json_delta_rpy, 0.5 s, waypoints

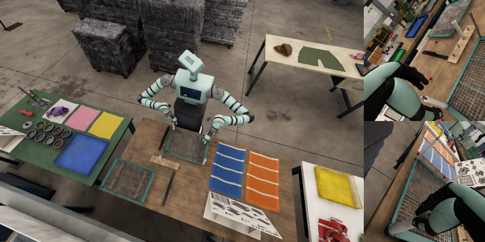R 304 -80 935, 1 0 -100, 30 95 0, 6, tips 13 30 104, 17 45 104, 2 52 104. L 449 240 1073, 0 0 -100, -94 33 0, 46, tips 12 -10 105, 18 -69 105, 3 -68 105. Base. Camera 976 190 2125, -51 -15 -85, -31 95 2

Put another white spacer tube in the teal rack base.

{"right": {"position": {"x": 0.4, "y": -0.2, "z": 0.0}, "grip": 0.15, "thumb": {"thumb_x": 0.2, "thumb_y": -2.8, "thumb_z": 0.4}, "index": {"index_x": 0.3, "index_y": 3.8, "index_z": 0.4}, "middle": {"middle_x": -0.2, "middle_y": 3.3, "middle_z": 0.5}}, "left": {"position": {"x": 0.1, "y": 0.0, "z": 0.0}, "thumb": {"thumb_x": 0.1, "thumb_y": 0.2, "thumb_z": 0.0}, "index": {"index_x": 0.4, "index_y": -0.5, "index_z": -0.2}, "middle": {"middle_x": -0.1, "middle_y": -0.7, "middle_z": -0.1}}, "base": {"forward": -0.1, "left": 0.1, "turn_left": 0.0}}
